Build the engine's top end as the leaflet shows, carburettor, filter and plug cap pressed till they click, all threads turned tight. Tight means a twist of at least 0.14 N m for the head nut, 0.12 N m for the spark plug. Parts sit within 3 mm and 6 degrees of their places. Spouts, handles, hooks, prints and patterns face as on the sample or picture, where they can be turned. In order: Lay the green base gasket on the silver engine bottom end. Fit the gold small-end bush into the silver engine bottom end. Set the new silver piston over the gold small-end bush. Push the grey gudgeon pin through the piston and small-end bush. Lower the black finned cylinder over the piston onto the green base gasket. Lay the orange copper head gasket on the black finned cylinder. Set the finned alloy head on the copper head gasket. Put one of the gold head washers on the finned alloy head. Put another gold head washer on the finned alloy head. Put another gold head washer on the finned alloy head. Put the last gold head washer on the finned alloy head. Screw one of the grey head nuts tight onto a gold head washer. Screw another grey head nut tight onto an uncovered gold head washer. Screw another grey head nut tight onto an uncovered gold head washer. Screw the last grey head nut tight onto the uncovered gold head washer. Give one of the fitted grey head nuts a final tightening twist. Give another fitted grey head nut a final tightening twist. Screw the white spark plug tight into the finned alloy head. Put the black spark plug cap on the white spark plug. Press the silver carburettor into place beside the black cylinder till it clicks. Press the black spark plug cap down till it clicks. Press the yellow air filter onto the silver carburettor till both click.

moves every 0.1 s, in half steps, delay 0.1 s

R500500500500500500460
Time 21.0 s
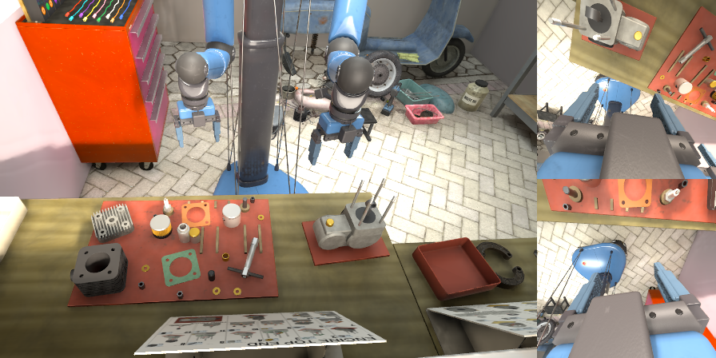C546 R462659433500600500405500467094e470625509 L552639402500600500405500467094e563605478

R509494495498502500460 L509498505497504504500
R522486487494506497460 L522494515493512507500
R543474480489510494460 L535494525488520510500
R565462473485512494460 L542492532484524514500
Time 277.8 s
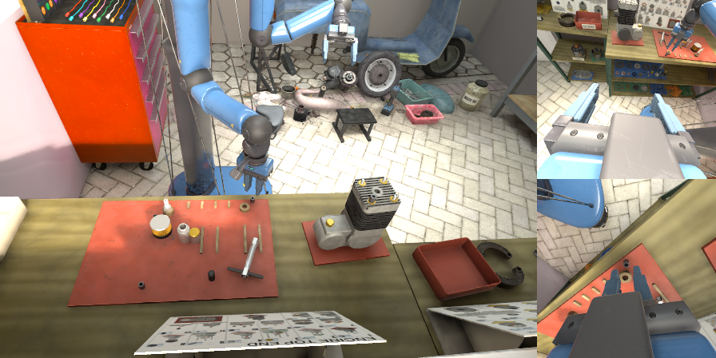C546 R504686412500600500592500461025e455632475 L575633525497554416400500504094e504633569

hold
hold
hold
hold
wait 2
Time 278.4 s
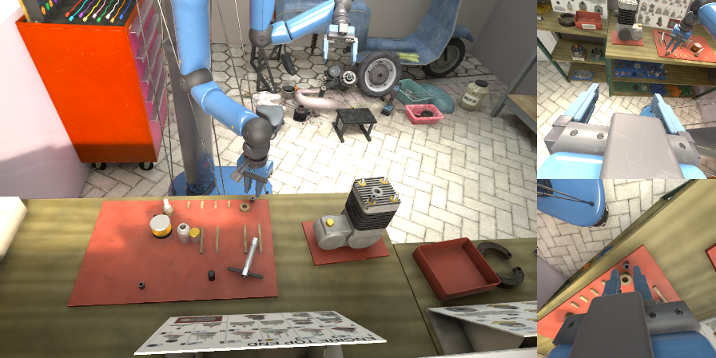C546 R504688412500600500592500462025e455632475 L575634525497554416400500504094e504633569

R500510500500506498500
R498518500500508498500
R498524502500506500500
R500524500
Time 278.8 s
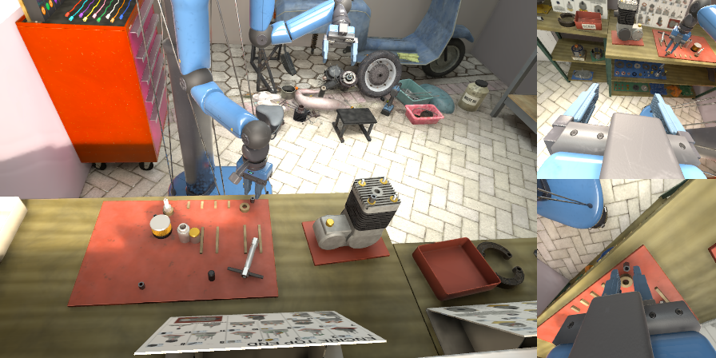C546 R503691412500600500591500458025e455632475 L575634525497554416400500504094e504633569

R500524500
R500524500
R500522500
R500518500
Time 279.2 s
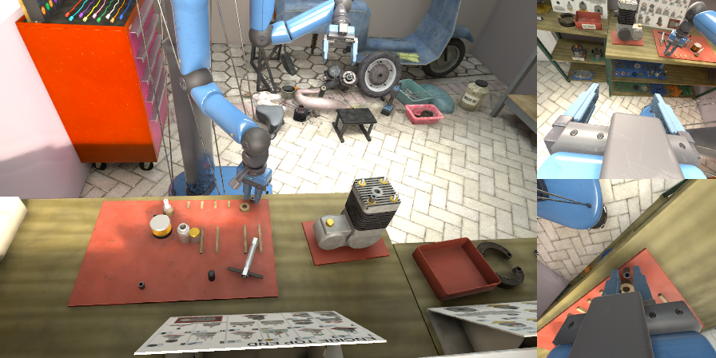C546 R503696412500600500591500458025e455632475 L575634525497554416400500504094e504633569

hold
hold
hold
R500500500500500500475
hold
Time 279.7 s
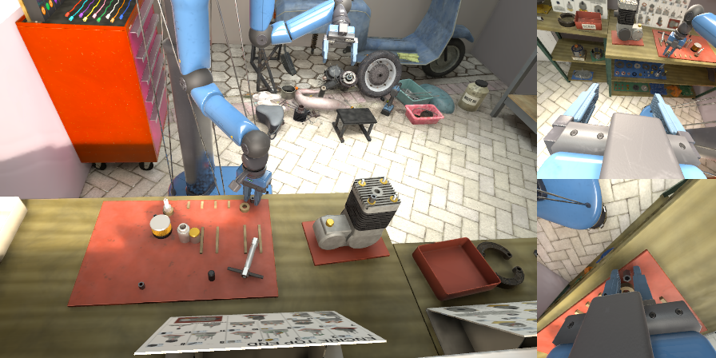C546 R503698412500600500591500458025e455632475 L575634525497554416400500504094e504633569

hold
hold
hold
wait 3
R500482500
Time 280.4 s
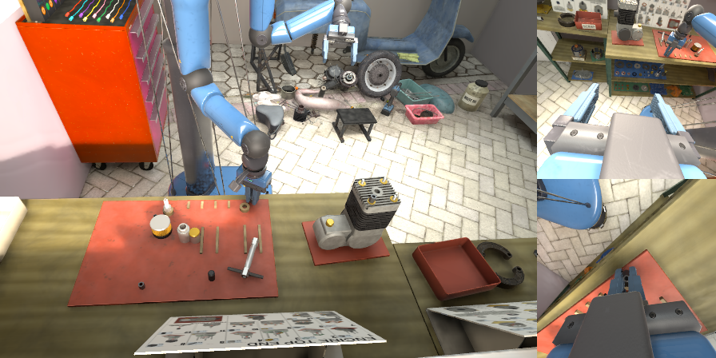C546 R504698412500600500591500458012e455632475 L575634525497554416400500504094e504633569

R502462498500498500500
R518444490500488500500
R537434483500478500500
R554432478500470500500
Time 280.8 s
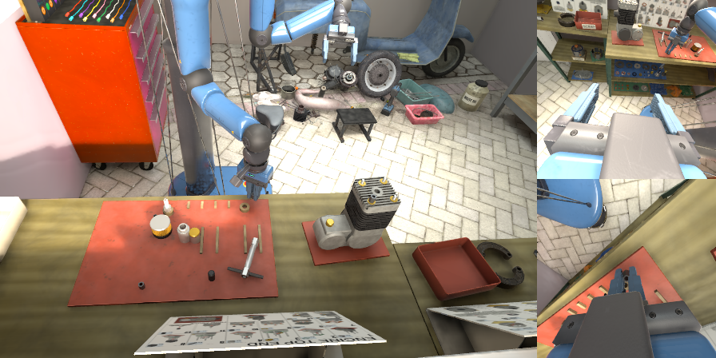C546 R505690411500600500592500461012e456633474 L575633525497554416400500504094e504633569

R563434473502464500500
R569434472502464500500
R571434472500464500500
R572434474498464498500
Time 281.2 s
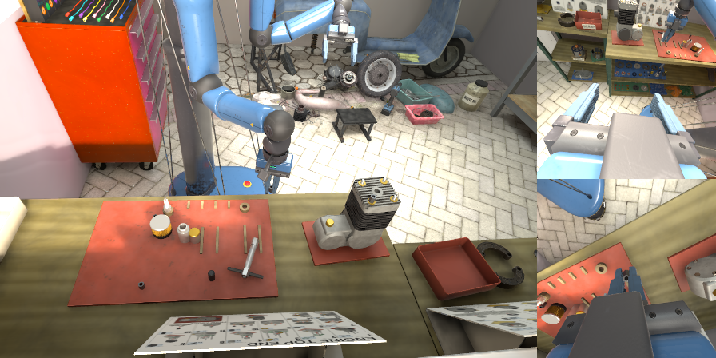C546 R519675405500600500599500486012e466632463 L575634525497554416400500504094e504633569

R576434475496464497500
R582434476495464495500
R584436476493464493500
R586436478491464491500
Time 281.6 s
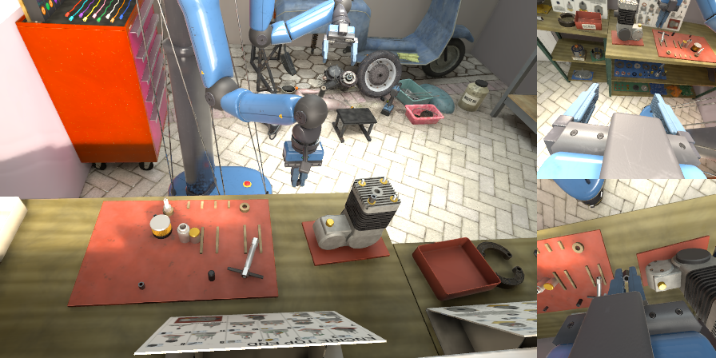C546 R536661399502600498599498514012e479628452 L575634525497554416400500504094e504633569

R586438480491466493500
R585440482493468495500
R587440484496468497500
R589448487500468502500
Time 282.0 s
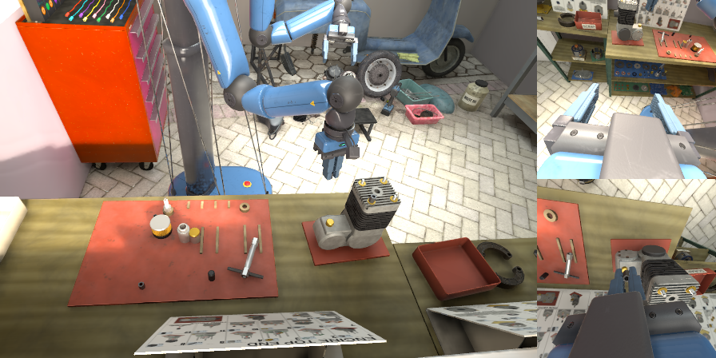C546 R555647395508599493591495540012e493621444 L575634525497554416400500504094e504633569

R589460489501468504500
R582478492503470507500
R572492494505476509500
R559496498505480509500
